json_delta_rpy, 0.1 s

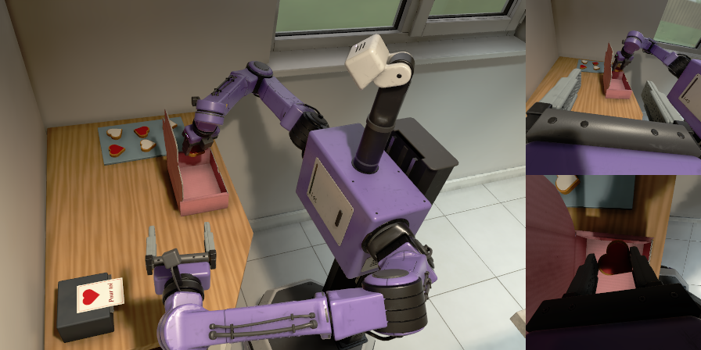R 389 -379 114, 10 -41 -90, -97 -23 0, 50. L 543 95 314, -19 -98 -7, -98 19 0, 94. Base. Camera 648 608 971, -34 -65 -68, -92 37 11

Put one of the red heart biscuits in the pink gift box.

{"right": {"grip": 0.51}}
